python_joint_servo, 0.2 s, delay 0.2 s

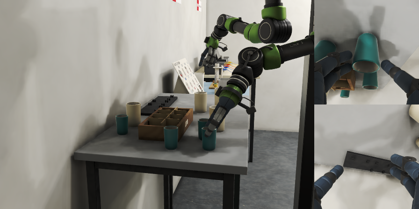R joints 64 -17 121 14 -62 -162, 303 -498 193, 39 15 -91, -27 96 4, 77, tips 0 -48 146, 12 47 147, -12 46 147. L joints 0 -33 108 -46 -47 -70, 347 261 65, 47 -13 -87, 25 97 0, 47, tips 0 33 145, 12 -32 147, -12 -32 147. Torso joints 832. Base. Camera 452 1235 355, 6 -98 -21, -100 -5 -2
right.servo_j([1.125, -0.295, 2.106, 0.242, -1.081, -2.833])
right.gripper.move(0.077)
right.move_thumb(0.000, -0.048, 0.146)
right.move_index(0.012, 0.047, 0.147)
right.move_middle(-0.012, 0.046, 0.147)
left.servo_j([0.001, -0.582, 1.878, -0.805, -0.815, -1.214])
left.gripper.move(0.047)
left.move_thumb(0.000, 0.033, 0.145)
left.move_index(0.012, -0.032, 0.147)
left.move_middle(-0.012, -0.032, 0.147)
torso.move(0.832)
base.move(0.000, 0.000, 0.000)

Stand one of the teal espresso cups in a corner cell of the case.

right.gripper.move(0.078)
right.move_middle(-0.012, 0.047, 0.147)
left.servo_j([0.000, -0.578, 1.866, -0.811, -0.811, -1.206])
left.gripper.move(0.024)
left.move_thumb(0.000, 0.025, 0.145)
left.move_index(0.012, -0.025, 0.146)
left.move_middle(-0.012, -0.024, 0.147)
